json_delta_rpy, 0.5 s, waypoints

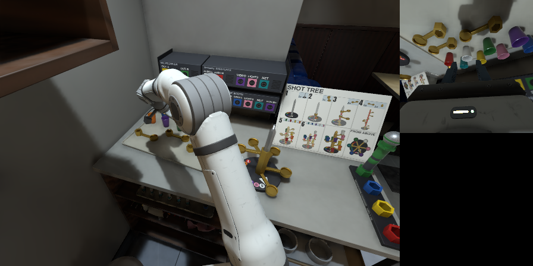R 695 160 143, 35 -44 -83, 78 62 0, 44. Base. Head -6 39. Camera 8 141 621, 77 -8 -63, -11 -99 0

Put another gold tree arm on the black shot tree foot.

{"arm": {"position": {"x": 54.6, "y": 63.6, "z": -62.8}, "rotation": {"roll": -0.5, "pitch": -0.2, "yaw": 21.7}}, "base": {"forward": -0.1, "left": 0.0, "turn_left": 0.0}}
